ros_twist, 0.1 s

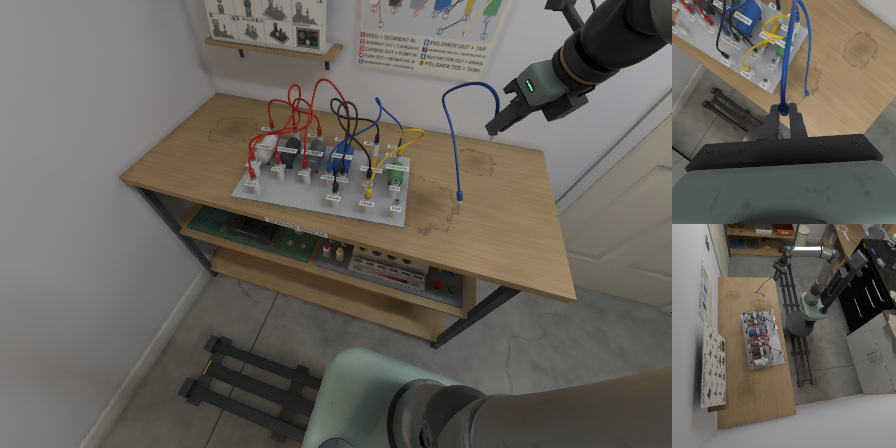R 480 35 1157, 31 30 -90, 66 -75 -2, 14. Base. Camera 2 173 1421, 56 19 -80, 32 -95 0

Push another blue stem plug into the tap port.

twist: {linear: {x: 0.014, y: 0.033, z: -0.229}, angular: {x: 0.00, y: 0.00, z: 0.00}}
gripper: {position: 0.000}
cmd_vel: {linear: {x: 0.000, y: 0.000}, angular: {z: 0.00}}
